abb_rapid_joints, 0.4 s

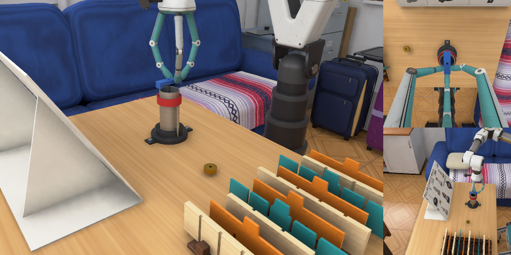R joints 106 30 -100 102 -81 84 13, 469 -26 150, 0 0 -100, -54 -84 0, 16, tips 0 -15 199, 13 7 199, -12 7 199. Torso joints 316. Camera 946 563 391, -60 -67 -44, -75 66 2
MoveAbsJ [105.9,30.2,-100.0,102.3,-80.6,84.3,13.2], vmax, fine, tool0;
g_MoveTo 16.2;
Set_thumb [0.0,-14.7,198.8];
Set_index [13.2,7.5,198.9];
Set_middle [-11.8,6.8,198.7];
Set_torso [316.5];

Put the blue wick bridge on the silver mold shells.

MoveAbsJ [105.2,30.1,-100.4,102.3,-81.4,83.7,13.4], vmax, fine, tool0;
g_MoveTo 1.7;
Set_thumb [0.0,-6.2,196.0];
Set_index [0.2,-2.1,193.2];
Set_middle [-0.3,0.1,194.0];
